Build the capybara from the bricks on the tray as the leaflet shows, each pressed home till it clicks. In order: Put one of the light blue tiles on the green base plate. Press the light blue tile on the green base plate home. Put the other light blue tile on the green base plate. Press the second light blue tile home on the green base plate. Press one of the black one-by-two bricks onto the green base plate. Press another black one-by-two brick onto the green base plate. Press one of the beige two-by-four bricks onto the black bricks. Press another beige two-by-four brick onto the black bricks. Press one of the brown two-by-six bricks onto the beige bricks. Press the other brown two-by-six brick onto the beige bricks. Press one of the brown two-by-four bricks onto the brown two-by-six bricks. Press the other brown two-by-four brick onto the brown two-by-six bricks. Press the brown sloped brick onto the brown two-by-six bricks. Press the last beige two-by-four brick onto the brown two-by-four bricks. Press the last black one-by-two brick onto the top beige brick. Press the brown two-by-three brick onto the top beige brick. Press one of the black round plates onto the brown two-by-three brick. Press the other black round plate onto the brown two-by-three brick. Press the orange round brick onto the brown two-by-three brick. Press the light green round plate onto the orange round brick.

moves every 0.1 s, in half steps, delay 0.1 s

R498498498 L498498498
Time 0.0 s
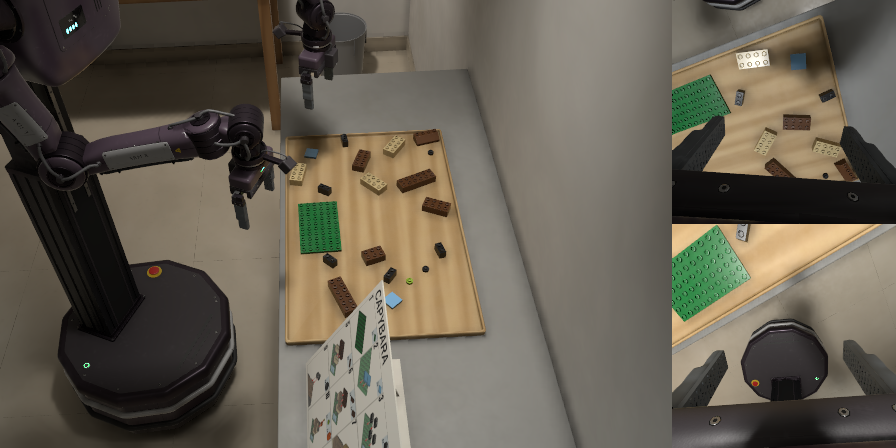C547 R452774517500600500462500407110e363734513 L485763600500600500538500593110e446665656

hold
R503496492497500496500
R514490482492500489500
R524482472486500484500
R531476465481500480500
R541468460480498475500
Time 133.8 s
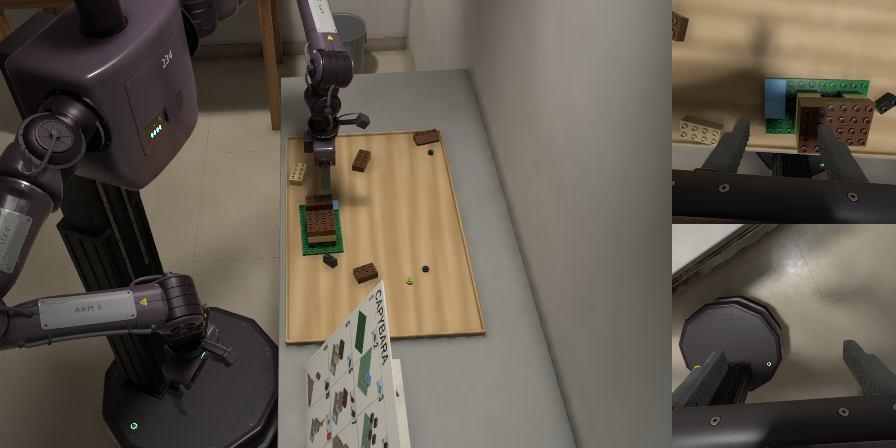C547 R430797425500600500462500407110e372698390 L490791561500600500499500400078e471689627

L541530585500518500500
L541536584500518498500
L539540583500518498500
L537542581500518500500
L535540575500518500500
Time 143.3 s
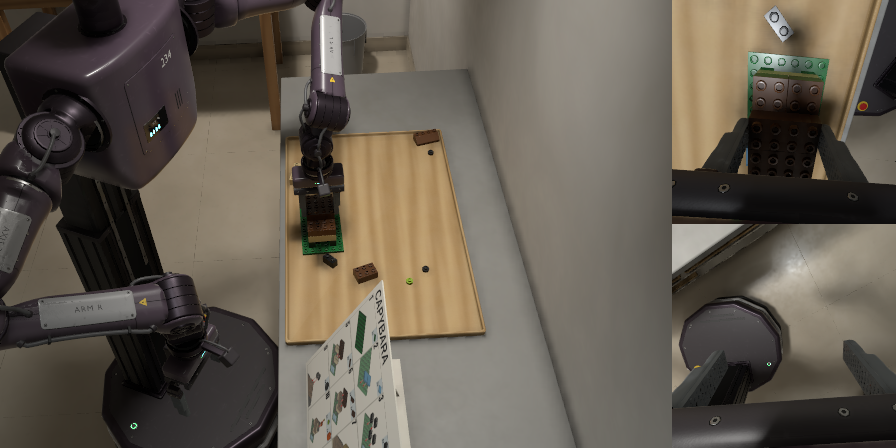C547 R430797425500600500462500407110e372698390 L484803539500600500400500492063e490696603

L496498502
hold
hold
L498498500
hold
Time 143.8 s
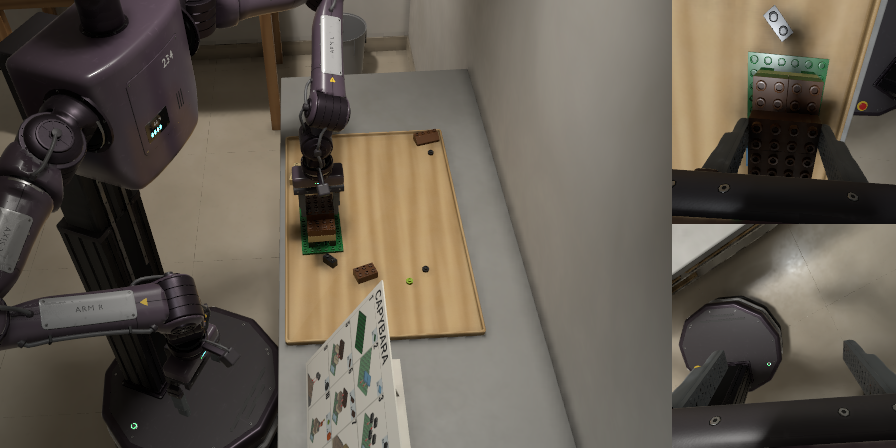C547 R430797425500600500462500407110e372698390 L484803540500600500400500492063e490696603

L500498500498500500510
L500498502498500500508
hold
hold
L498496500
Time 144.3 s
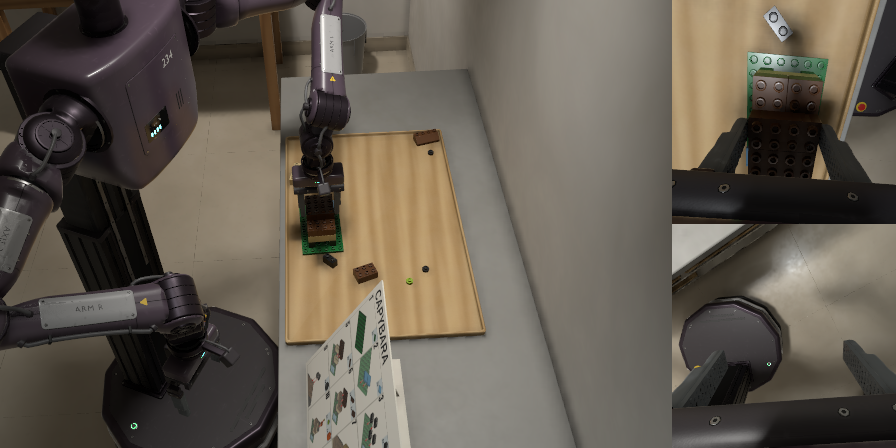C547 R430797425500600500462500407110e372698390 L484802540500600500400500492073e490696604

L498480502
L502460506500500500509
L517448523500498500500
L534444545
L548460564500496500500
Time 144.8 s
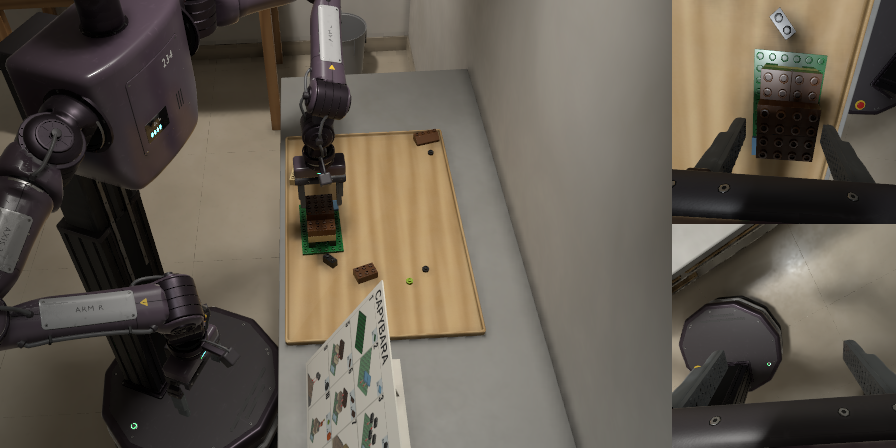C547 R430797425500600500462500407110e372698390 L487793543500600499400500491079e486690611

L559478576500494500500
L565492580
L565500580502496500500
L565504580502494500500e475492525
L563508578500494500500e479494519
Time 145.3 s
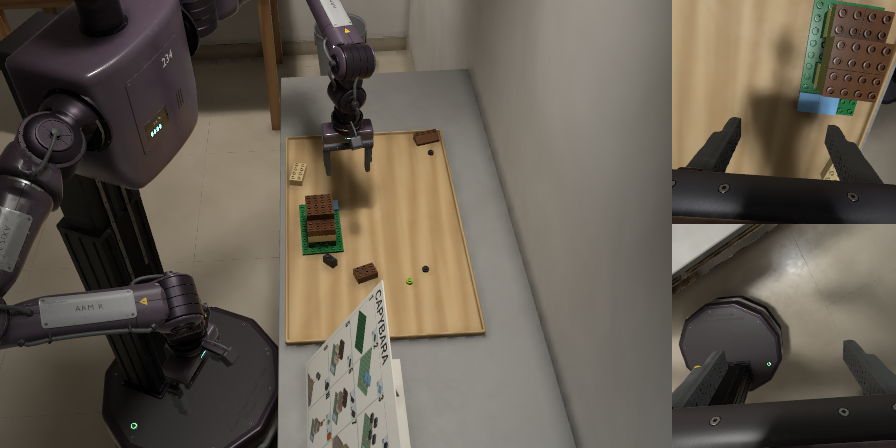C547 R430797425500600500462500407110e372698390 L504789564500600500401500487080e475687624

L563512578500494498500e485496515
L563516578500494498500
L563516578500494500500
L561518578
L563520576502496498500
